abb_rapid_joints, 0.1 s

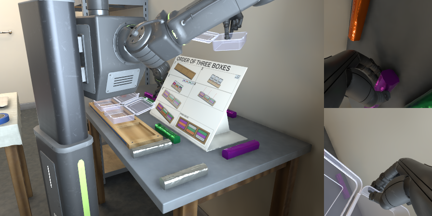R joints 145 57 -120 116 99 -66 41, 480 -201 354, 0 0 -100, 96 27 0, 0, tips 13 32 104, 20 40 105, 6 42 105, -9 36 47, -19 35 42. L joints 98 32 -129 104 55 -77 62, 509 230 24, -20 61 -77, -95 8 30, 24, tips 13 -20 104, 20 -56 106, 5 -57 105, -8 -36 47, -19 -35 43. Torso joints 685. Base. Camera -368 -714 391, 66 68 -32, 72 -70 -1
T_ROB_R: MoveAbsJ [144.9,56.7,-119.9,115.7,98.9,-65.6,41.4], vmax, fine, tool0;
T_ROB_R: g_MoveTo 0.0;
T_ROB_R: Set_thumb [12.6,32.0,103.7];
T_ROB_R: Set_index [20.3,40.4,105.0];
T_ROB_R: Set_middle [5.8,42.0,104.5];
T_ROB_R: Set_ring [-8.8,36.2,46.8];
T_ROB_R: Set_little [-18.5,35.5,42.3];
T_ROB_L: MoveAbsJ [97.9,32.0,-128.6,103.6,54.7,-76.6,62.3], vmax, fine, tool0;
T_ROB_L: g_MoveTo 23.7;
T_ROB_L: Set_thumb [12.7,-20.1,104.4];
T_ROB_L: Set_index [19.8,-56.3,105.5];
T_ROB_L: Set_middle [5.3,-56.7,105.0];
T_ROB_L: Set_ring [-8.2,-36.1,47.1];
T_ROB_L: Set_little [-18.6,-35.3,42.7];
Set_torso [685.3];
Set_base [0.0,0.0,0.0];

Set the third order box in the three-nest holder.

T_ROB_R: MoveAbsJ [144.9,56.6,-119.8,115.6,99.1,-65.6,41.3], vmax, fine, tool0;
T_ROB_R: Set_thumb [17.3,60.6,88.0];
T_ROB_R: Set_index [15.1,27.2,98.1];
T_ROB_R: Set_middle [4.0,31.1,97.3];
T_ROB_R: Set_ring [-8.9,36.4,46.8];
T_ROB_R: Set_little [-18.2,35.5,42.2];
T_ROB_L: MoveAbsJ [97.9,32.0,-128.6,103.6,54.6,-76.6,62.3], vmax, fine, tool0;
T_ROB_L: g_MoveTo 25.8;
T_ROB_L: Set_thumb [12.7,-18.8,104.4];
T_ROB_L: Set_index [19.8,-58.0,105.6];
T_ROB_L: Set_middle [5.3,-58.3,105.0];
T_ROB_L: Set_ring [-8.3,-35.3,46.9];
T_ROB_L: Set_little [-18.3,-35.3,42.6];
